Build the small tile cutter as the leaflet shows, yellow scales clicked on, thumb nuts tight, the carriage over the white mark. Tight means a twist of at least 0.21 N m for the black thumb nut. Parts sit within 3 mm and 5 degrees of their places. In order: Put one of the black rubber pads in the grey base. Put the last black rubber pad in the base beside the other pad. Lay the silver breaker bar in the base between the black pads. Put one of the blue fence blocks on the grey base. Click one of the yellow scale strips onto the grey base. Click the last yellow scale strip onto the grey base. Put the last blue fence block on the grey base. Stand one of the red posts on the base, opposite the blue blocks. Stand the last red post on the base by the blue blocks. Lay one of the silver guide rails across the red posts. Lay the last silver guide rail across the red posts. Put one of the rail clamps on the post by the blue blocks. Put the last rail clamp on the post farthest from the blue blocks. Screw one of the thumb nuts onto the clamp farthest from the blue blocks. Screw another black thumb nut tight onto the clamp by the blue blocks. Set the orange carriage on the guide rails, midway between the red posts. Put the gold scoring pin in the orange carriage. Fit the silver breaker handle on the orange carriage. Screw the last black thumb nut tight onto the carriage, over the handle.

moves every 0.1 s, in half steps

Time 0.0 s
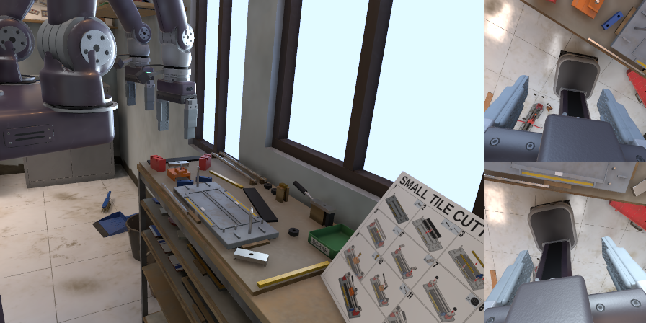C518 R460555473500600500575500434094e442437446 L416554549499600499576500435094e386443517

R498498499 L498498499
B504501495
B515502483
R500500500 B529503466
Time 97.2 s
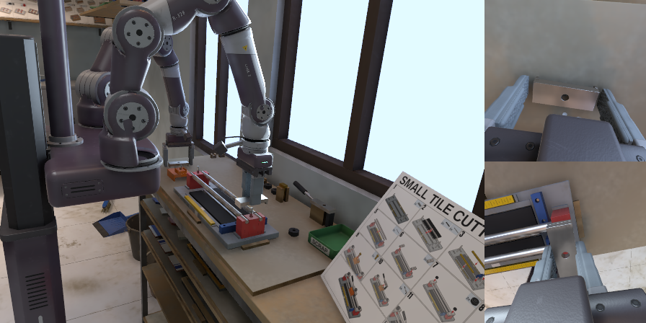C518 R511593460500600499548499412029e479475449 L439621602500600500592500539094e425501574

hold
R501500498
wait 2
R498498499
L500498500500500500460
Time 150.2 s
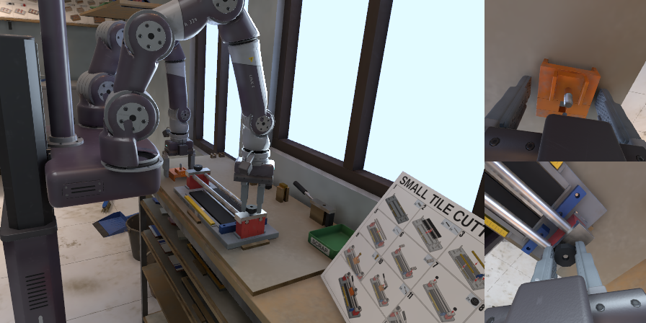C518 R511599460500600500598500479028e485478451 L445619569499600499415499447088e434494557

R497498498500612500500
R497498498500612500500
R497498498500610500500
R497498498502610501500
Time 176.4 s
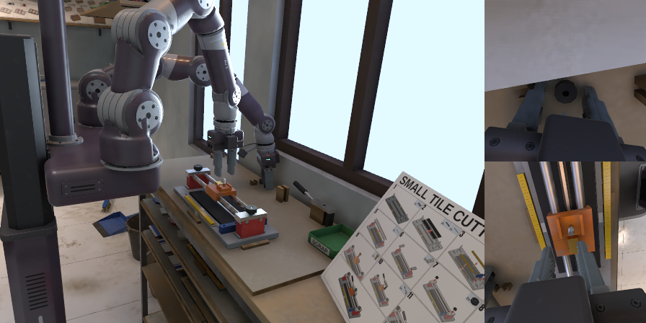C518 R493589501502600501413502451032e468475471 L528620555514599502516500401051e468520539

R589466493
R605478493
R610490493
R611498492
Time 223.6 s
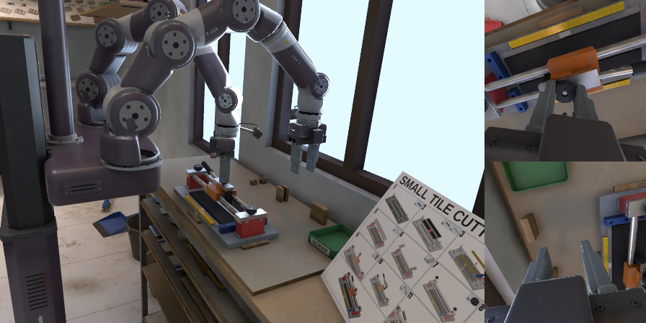C518 R545578483500600500413500451042e494482460 L491594495499600500498500600027e447483505

hold
L497498501500500500518
hold
hold
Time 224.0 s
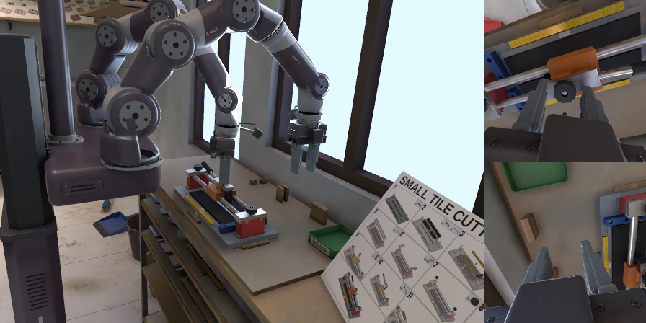C518 R545578483500600500413500451042e494482460 L491594495499600500498500600045e447483505

hold
L497486501
L494464503
L486446520
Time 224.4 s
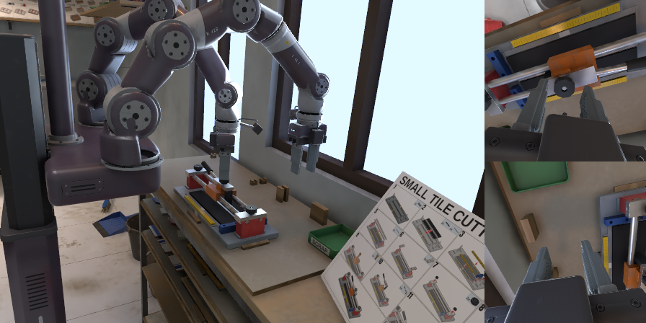C518 R546578483500600500413500451042e494482460 L491589496499600500498500600045e446481506

L473442544
L468452553
L473470544
L479484532
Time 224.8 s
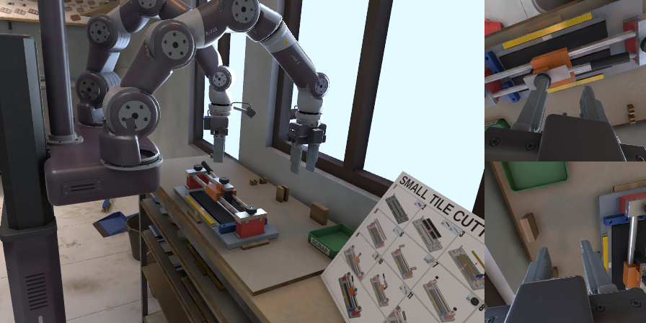C518 R545578483500600500413500451042e494482460 L485581505499600500498500600045e438474511

L484488528
L485488526
L482486527503498499500
L483490522
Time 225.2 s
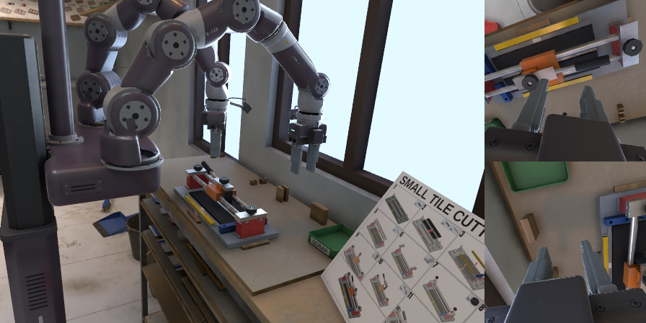C518 R545578483500600500413500451042e494482460 L483578511499600501497499600045e434472514

L488496514
L495498504502500501500
hold
hold
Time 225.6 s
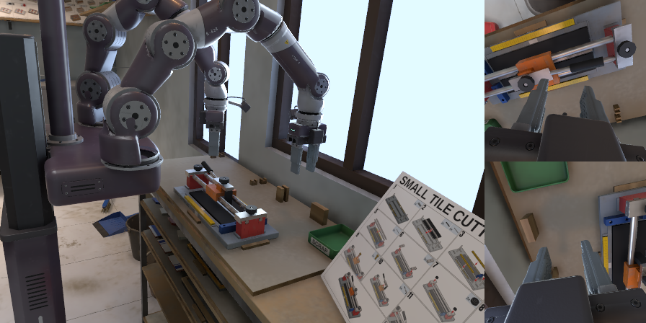C518 R545578483500600500413500451042e494482460 L482578512499600501497499600045e433471515

hold
hold
hold
hold
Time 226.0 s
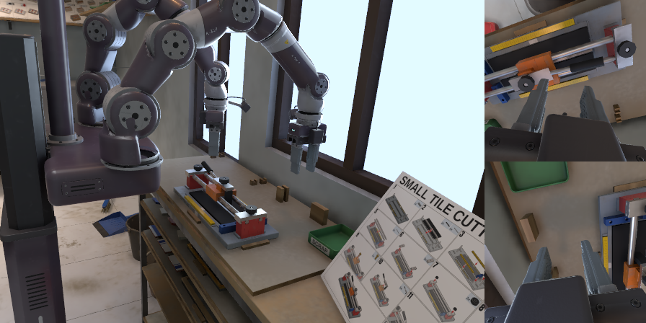C518 R545578483500600500413500451042e494482460 L482578512499600501497499600045e433471515

hold
hold
hold
hold
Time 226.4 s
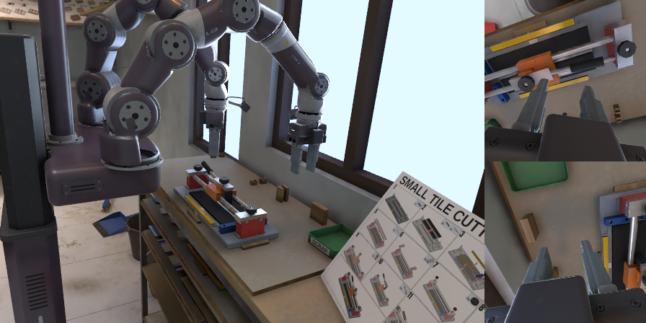C518 R545578483500600500413500451042e494482460 L482578512499600501497499600045e433471515

done
